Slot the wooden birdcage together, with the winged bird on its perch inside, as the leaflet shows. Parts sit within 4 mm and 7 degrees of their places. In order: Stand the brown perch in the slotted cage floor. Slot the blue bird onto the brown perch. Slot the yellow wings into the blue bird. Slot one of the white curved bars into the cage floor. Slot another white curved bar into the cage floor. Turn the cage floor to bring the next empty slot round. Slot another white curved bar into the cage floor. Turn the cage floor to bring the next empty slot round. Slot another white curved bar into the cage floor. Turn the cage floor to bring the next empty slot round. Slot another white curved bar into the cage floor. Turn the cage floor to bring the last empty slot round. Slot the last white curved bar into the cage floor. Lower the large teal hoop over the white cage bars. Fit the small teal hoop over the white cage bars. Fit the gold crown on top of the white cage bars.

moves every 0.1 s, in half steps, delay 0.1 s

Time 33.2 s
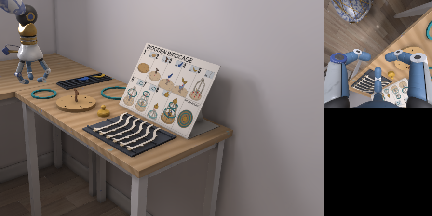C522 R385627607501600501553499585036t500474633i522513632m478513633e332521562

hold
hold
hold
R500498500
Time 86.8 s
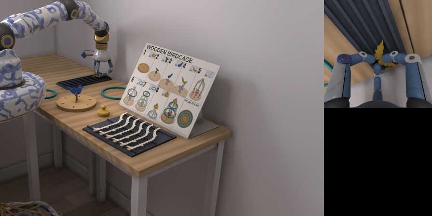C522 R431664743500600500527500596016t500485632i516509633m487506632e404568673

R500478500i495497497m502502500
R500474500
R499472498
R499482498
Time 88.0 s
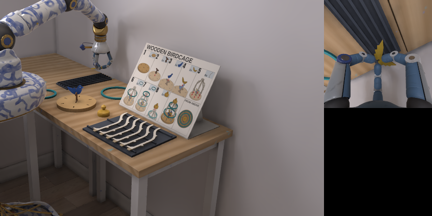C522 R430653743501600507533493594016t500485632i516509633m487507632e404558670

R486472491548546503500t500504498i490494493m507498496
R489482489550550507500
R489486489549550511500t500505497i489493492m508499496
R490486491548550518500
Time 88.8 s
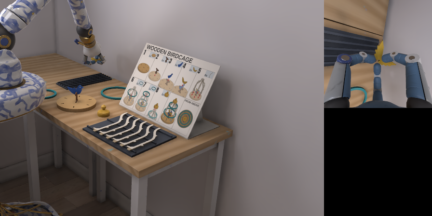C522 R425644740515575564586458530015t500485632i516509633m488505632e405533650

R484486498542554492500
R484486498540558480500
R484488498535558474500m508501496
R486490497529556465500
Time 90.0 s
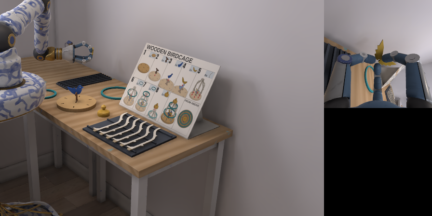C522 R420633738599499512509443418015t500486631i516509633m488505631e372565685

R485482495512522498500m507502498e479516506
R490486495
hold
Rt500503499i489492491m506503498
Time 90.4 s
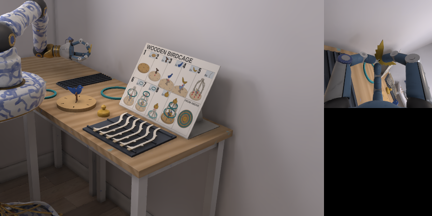C522 R417630737600496496495450414015t500486632i516509633m488506632e367571687

Rt500502499i491493492m505503498
hold
B497497500
Ri490493492 B492491500
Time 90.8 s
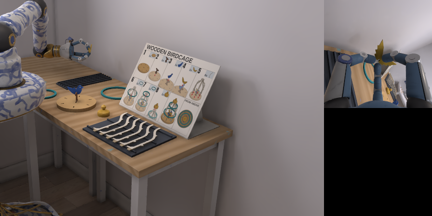C522 R417631737600496497495450414015t500486632i516509633m488506632e367571687

B487484500
B482478500
B477472500
B472467500
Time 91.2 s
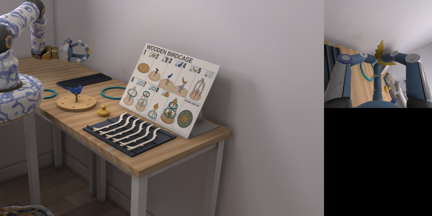C522 R417631727600496497495449414015t500486632i516509633m488506632e367571680

B468463500
B465460500
B464457500
B463455500
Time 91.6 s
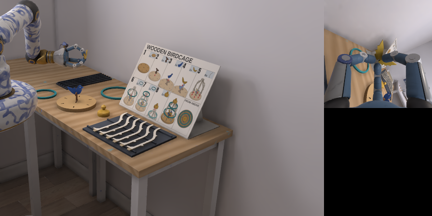C522 R416631706600496497495450414015t500486632i516509633m488506632e367571659

B462454500
B462455499
B463457499
R501500502 B465459500
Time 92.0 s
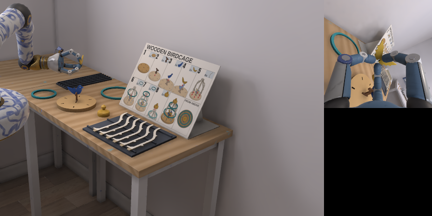C522 R417631681600496497495450414015t500486632i516509633m488506632e367571635

B469463500
B472467500
B476472500
B481477500
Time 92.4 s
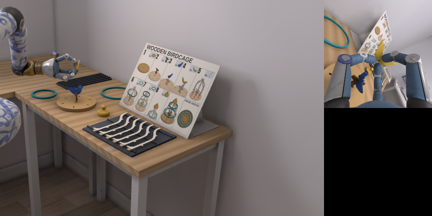C522 R416630661600496497495450414015t500486632i516509633m488506632e366571614

B487484500
B492491500
hold
hold
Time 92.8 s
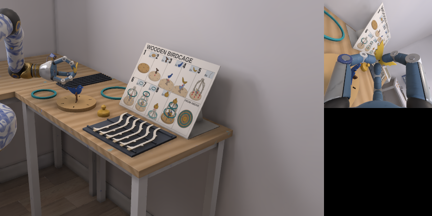C522 R416630653600496497495450414015t500486632i516509633m488506632e366571604

hold
hold
hold
hold
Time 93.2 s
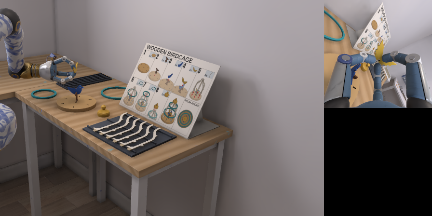C522 R416630654600496497495450414015t500486632i516509633m488506632e366571604

R500512500
R501524497t500501499m504503499e489518504
R501534497e479524506
R499538498
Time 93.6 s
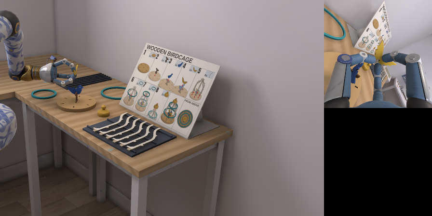C522 R416634654600496497495450414016t500485632i516509633m488506632e365573604

R500540500
R502542499
R502536499
R501530497
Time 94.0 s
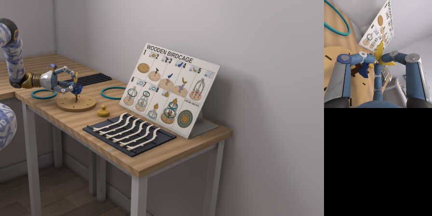C522 R416642653600496497495450414016t500484632i516508633m487507633e363580605

R499518498i489495492m505500497
hold
hold
R502498499i490495493
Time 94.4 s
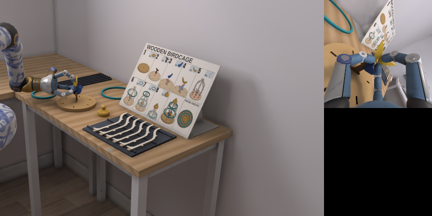C522 R416646653600496497495450414016t500484632i516508632m487507633e363584606

hold
hold
hold
R500502500500498506500t500503498i488495493m506500497
R498504501499498513500t500504498
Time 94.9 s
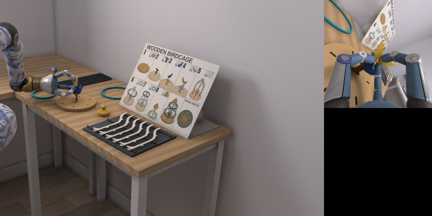C522 R417645653600496497495450414016t500484632i516508632m487507633e363584606

R497504499499498513500i488495492
R500504500
R500508500500498504500
R500508500
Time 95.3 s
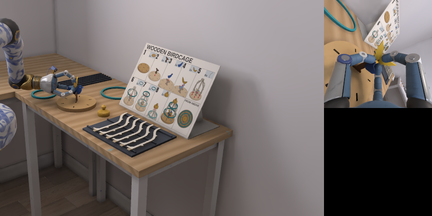C522 R416647653600503498500449414016t500485632i516509632m487507633e364580605

R500506500500500500500
R500506500
hold
Rm507498496
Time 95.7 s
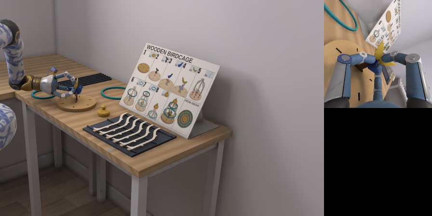C522 R416648653600504498501449414016t500485632i516509633m487507633e364581605

Rt500504497i487494492m508498495
Rt500505497i486494491m510497494
Rt500506496i485493490
hold
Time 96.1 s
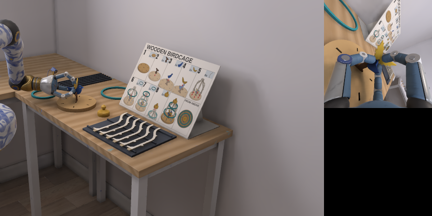C522 R416648653600504499501449414016t500485632i516509633m488507632e364581605

hold
R502506499
R502508499501502497500
R502510499i487493492m509496493
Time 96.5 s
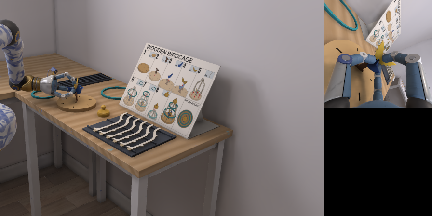C522 R416649653600504499501449414014t500487631i516509633m488506632e364582605

R502512499
R500514500500500504500
R500510500499500509500m504496497
R500510500i491494494
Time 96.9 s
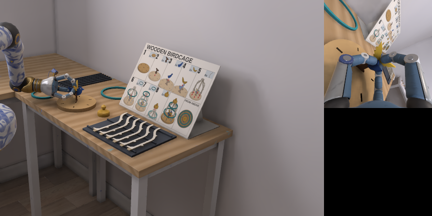C522 R417650653600503498499450414008t500489630i513508632m492506630e364584606

Rm502495497
Rt500503498
Rm501494497
R500506500499500503500
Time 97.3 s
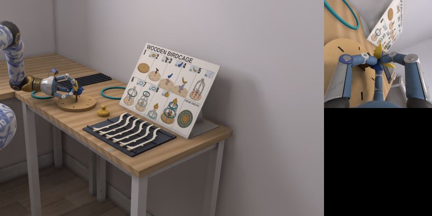C522 R417650653600506498501450414008t500489630i514508632m493506630e365583605

R500506500499500509500
R502508499499500515500t500503497m501494497
R500508500500500522500
R498508501499500524500m500494497
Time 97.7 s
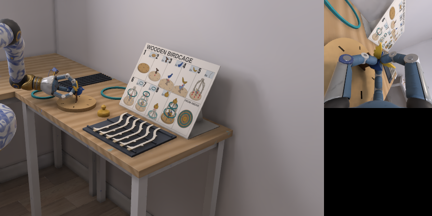C522 R417650653600509498503450414008t500489630i514507632m492506630e366580605

R500508500499498526500m501494497
R500508500499498526500
R500508500499500520500
R498510501499500513500
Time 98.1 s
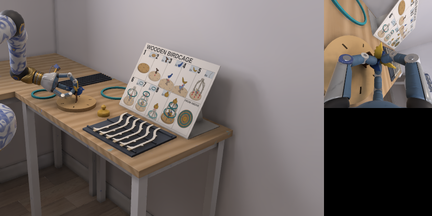C522 R417651653596527498512451414009t500489630i514508632m491505630e371571603

R498510501499500503500i491494494
R498510501500500494500m501494497
R498510501499500485500t500504497
R500510500500500483500i491494495
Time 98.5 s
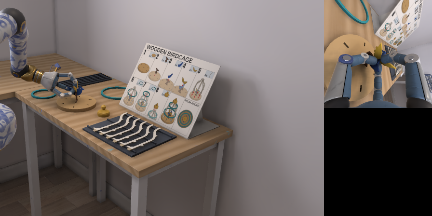C522 R416651653596529498513451414009t500489629i514508631m491505630e371571603

Rm501494498
hold
hold
R502504499t500502499i496497498m501497499
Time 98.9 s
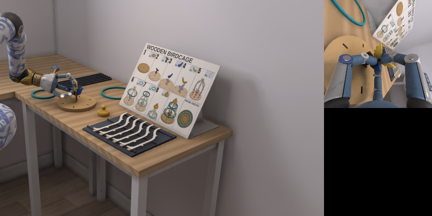C522 R416651653598522498509450414009t500489629i514508632m491505630e369574604

R502500499t500499500i499500500m501500500
Ri501501500m499501500
Rt500498500i502501500m498501500
R500498500t500497500i502501500m497501500
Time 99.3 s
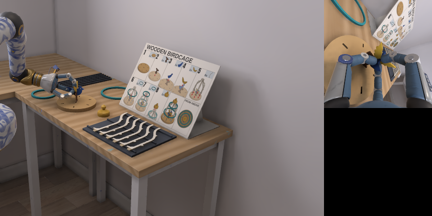C522 R416651653598522498510450414010t500488629i514508632m490506630e369574604

Rt500495501i504502500m495503501
R496496501t500491502i506504500m491505501
R492496501t500492503i504503501m492505502
R487494499t500494502
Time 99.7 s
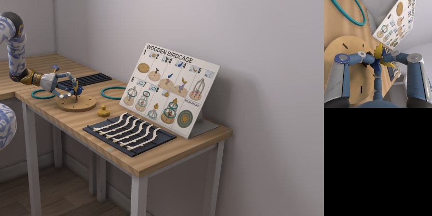C522 R416650653598522498510450414024t500481631i519511632m484509631e369574604

R480488499t500497501m497502501
R474478499i501500500
R468468500
R466458500
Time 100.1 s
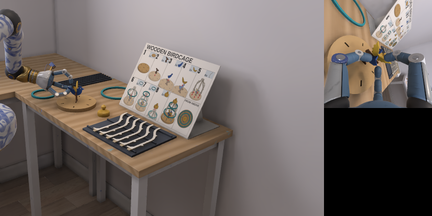C522 R412648653598522498510450414031t500477632i520512633m480512632e367572604

R470454501
R481470501
R494490500
hold
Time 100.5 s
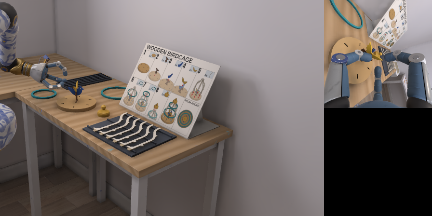C522 R406640653597522498510450414032t500476632i521512633m479512632e364566603

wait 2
Rt500497502i502501502m498501502
Rt500485511i512507511m487507511
Rt500465516i531518516m469518516
Rt500451512i541524512m459524512
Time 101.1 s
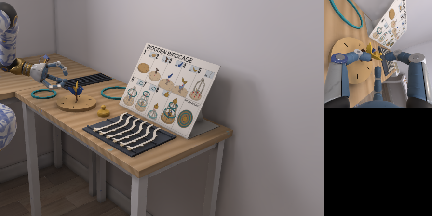C522 R406640654598522498509450414040t500472636i524514637m476514636e364566603

Rt500460503i536521503m464521503
Rt500476498i522513498m478513498
hold
hold
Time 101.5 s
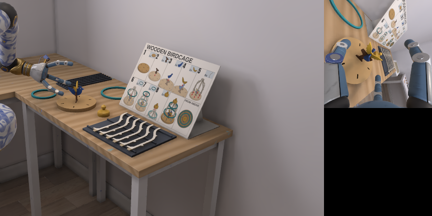C522 R406640654598522498509450414140t500421648i567539648m433539648e364566603

Ri501501499
R499490498501498502500t500506500i496498500m504498500
R497476499502496506500t500505500
R500470500506490521500t500504500
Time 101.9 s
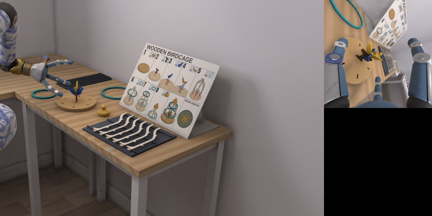C522 R406639654597522499510450414142t500420647i570540647m431540647e365565603

R506472500513484544500t500503499i497498499m503498499
R514474497519480561500m503498499
R513478495524480568500t500503500i497498500m504498500
R511482496529482570500t500503500i496498500m504497500
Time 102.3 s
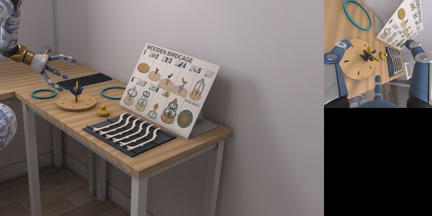C522 R407634654587548511531464412133t500425647i565537647m436537647e374546594

R512484498534484571500t500503500i496498500m505497500
R516486496537488567500t500503500i496498500
R516488496537492569500t500503500i496498500m505498500
R516492496537496569500t500503500i496498500m505498500
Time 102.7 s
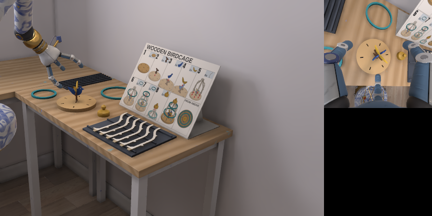C522 R409632653553577535549505413123t500429647i560535647m441534646e390529573

R518492497539498568500t500503500i496498500m505497500
R518494497539500568500t500503500i496498500m505497500e579510427
R518498497538502571500t500504500i496498500m505497500e596536427
R518504497530500561500t500504500i496497500m505497500e558528462
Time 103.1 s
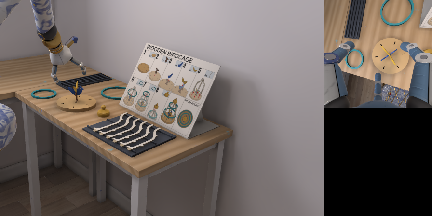C522 R410631654514580558537550422113t500433647i556532647m447531646e404526557

R520498501519492544500t500504500i496497500m505497500e495500508
R517492504512486532500t500504500i496497500m505497500e478494528
R517494500501478525500t500504500i496498500m505497500
R527496503483468522500t500504500i496498500m505497500
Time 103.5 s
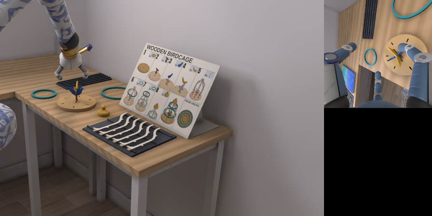C522 R413630654485570570518572433101t500438647i551529647m453527646e408528555

R527498503464460512500t500504500i496498500m505497500
R520502501446464489500t500504500i496498500m504497500
R515502501440472467500t500504500i496497500m504497500
R511502506440480455500t500504500i496497500m504497500
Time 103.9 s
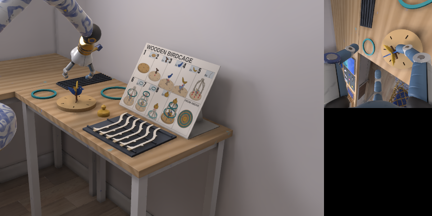C522 R418630653465581547531557424090t500443647i546527647m458524646e402533568

R510508509446488450500t500504500i496497500m504498500
R509518507454494453500t500504500i496498500m504498500
R507522506467498464500t500505500i496498500m504498500
R502520506482498481500t500505500i496498500m504498500
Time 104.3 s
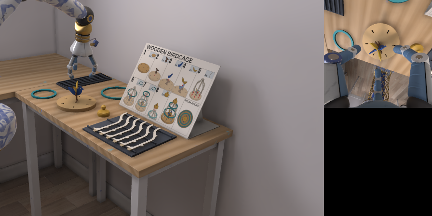C522 R421632653492599508550511414080t500448647i542524647m463521646e386539584

R499514503t500505500i496498500m504498500
Rt500505500i496498500m504498500
Rt500505500i496498500m504498500
Rt500505500i496497500m504498500
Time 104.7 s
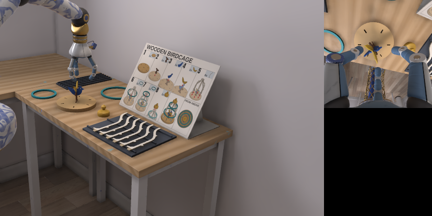C522 R422635653500600500551500414069t500454647i538522647m467519646e383542588

Rt500505500i495497500m504498500
Rt500505500i495497500m504498500
Rt500505500i495498500m504498500
Rt500505500i495498500m504498500
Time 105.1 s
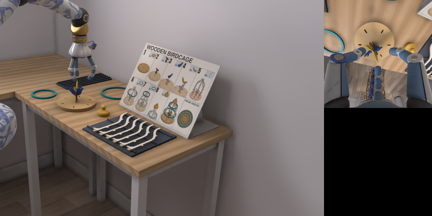C522 R422635653500600500551500414057t500460647i532518647m472517646e383542588

Rt500505500i495497500m504498500
Rt500505500i495497500m504498500
Rt500505500i495497500m504497500
Rt500505500i495497500m504497500
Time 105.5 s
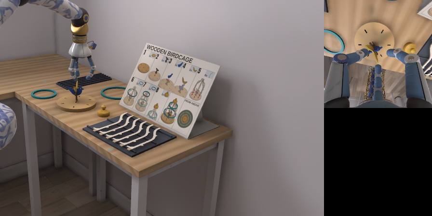C522 R422635653500600500551500414045t500467647i527516647m476514646e383542588

Rt500505500i495497500m504497500
Rt500505500i495497500m504498500
Rt500505500i495497500m504498500
Rt500505500i495497500m504498500
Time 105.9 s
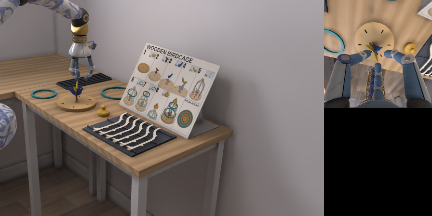C522 R422635653500600500551500414033t500473647i521512647m481511646e383542588

Rt500505500i495497500m504498500
Rt500505500i495497500m504498500
Rt500505500i495497500m504498500
Rt500505500i495497500m504497500
